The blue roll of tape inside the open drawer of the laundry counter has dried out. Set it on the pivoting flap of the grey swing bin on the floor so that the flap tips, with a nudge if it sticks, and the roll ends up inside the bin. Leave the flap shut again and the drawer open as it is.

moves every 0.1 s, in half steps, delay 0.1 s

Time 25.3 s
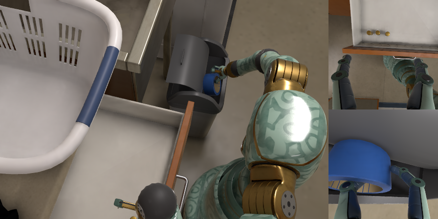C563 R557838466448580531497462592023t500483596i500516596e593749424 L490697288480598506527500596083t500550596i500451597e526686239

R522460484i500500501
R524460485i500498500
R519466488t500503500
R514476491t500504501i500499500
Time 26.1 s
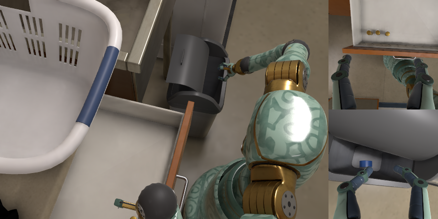C563 R564827462448580531496462592028t500480597i500519597e611740425 L490697288480598506527500596083t500550596i500451597e526686239

hold
hold
hold
hold
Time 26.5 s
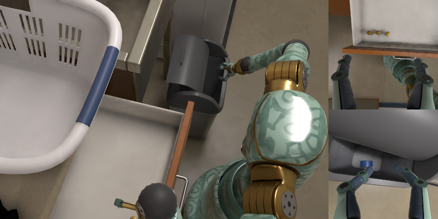C563 R564827462448580531497462592028t500480596i500519597e611740425 L490697288480598506527500596083t500550596i500451597e526686239

R482494496497500495500t500505500i500495500
R460488493492498490500
R439482491488498487500i500495500
R427478488487498485500t500505500i500495500
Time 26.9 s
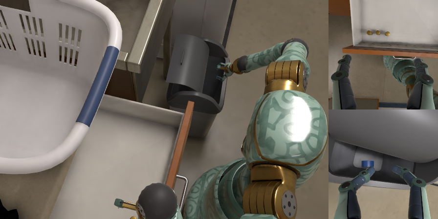C563 R560826461451582528495465593021t500484596i500516597e609739427 L490697288480598506527500596083t500550596i500451597e526686239

R417474486485498482500i500495500e452494524
R413472487484498480500t500505500i500495500
R415474486484498480500t500505500i500495500
R421478487485496482500t500505500i500495500
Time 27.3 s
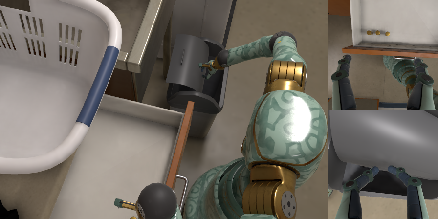C563 R543822459462591519490476596011t500489596i500511597e599737432 L490697288480598506527500596083t500550596i500451597e526686239

R437482490485496482500t500505500i500495500
R453488492487498485500t500505500i500494500
R463500492492500490500t500505500i500495500
R469512493t500509496i500486493
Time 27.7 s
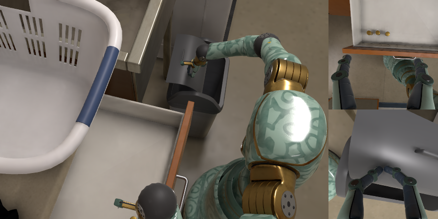C563 R529818456474596508485488598000t500495596i500505597e588741432 L490697288480598506527500596083t500550596i500451597e526686239

R482526496t500521486i500471476
R496538499t500515491i500477485
R502544500t500506497i500489495
R502544500t500516489i500474481
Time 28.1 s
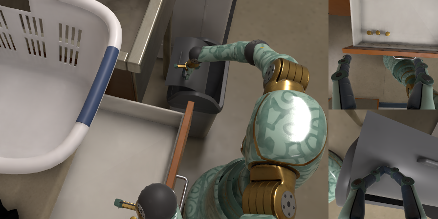C563 R525824456475597507485489598000t500498596i500503597e581745428 L490697288480598506527500596083t500550596i500451597e527686239

R502536500t500526477i500464460
R500526498t500528471i500463450
R500514498t500525476i500464455
Ri500463453
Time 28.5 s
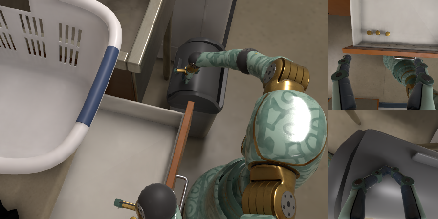C563 R525832456475597507485489598000t500502593i500504597e574750423 L490697288480598506527500596083t500550596i500451597e526686239

Rt500524476i500463450
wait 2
R502504498
R502508498t500521479i500464456
Rt500516485i500468468
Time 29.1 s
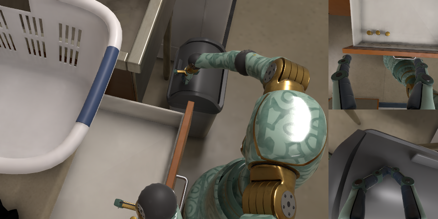C563 R525833456475597507485489598000t500502593i500504597e573750422 L490697288480598506527500596083t500550596i500451597e527686239

Rt500510492i500475481
Rt500503497i500485491
Rt500497500i500495498
R502496500t500497500i500496498
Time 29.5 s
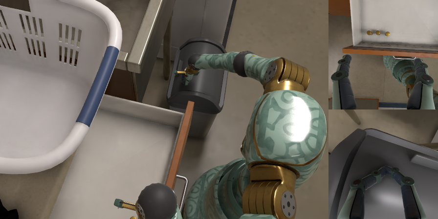C563 R525834455475597507485489598000t500500593i500504597e572751422 L490697288480598506527500596083t500550596i500451597e527686239

R503480505t500492501i500503500
R503462507t500482502i500515502
R506444511t500476501i500524501
R506430518
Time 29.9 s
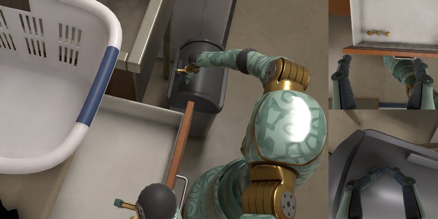C563 R525830456475597507485489598007t500490595i500507598e576749424 L490697288480598506527500596083t500550596i500451597e527686239

R507426522t500491500i500512499
R509428524
R509434523t500500501i500501499
R508444520t500501501
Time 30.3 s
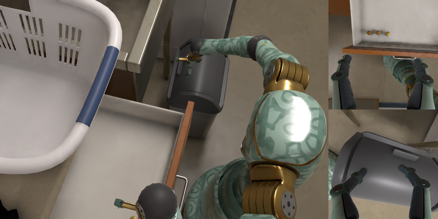C563 R526815461475597507485489598043t500472595i500527598e584741432 L490697288480598506527500596083t500550596i500451597e527686239

R506454518
R505464513i500499499
R503478507t500501500
R502490502
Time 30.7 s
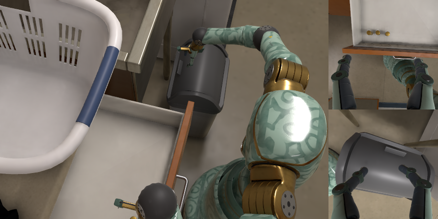C563 R527805465475597507485489598042t500473596i500526597e588735435 L490697288480598506527500596083t500550596i500451597e526686239

hold
hold
hold
hold
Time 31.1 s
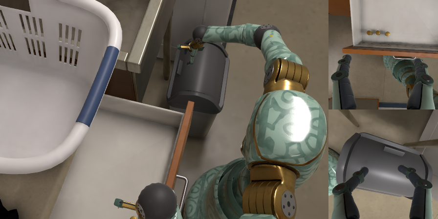C563 R527804465475597507485489598041t500474596i500526597e588734436 L490697288480598506527500596083t500550596i500451597e526686239

hold
hold
hold
hold
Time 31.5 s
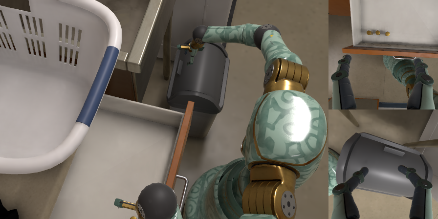C563 R527804465475597507485489598041t500474596i500526597e588734436 L490697288480598506527500596083t500550596i500451597e526686239

hold
hold
hold
hold
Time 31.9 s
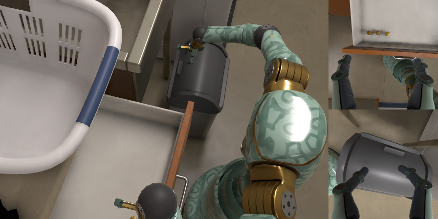C563 R527804465475597507485489598041t500474596i500526597e588734436 L490697288480598506527500596083t500550596i500451597e526686239

done
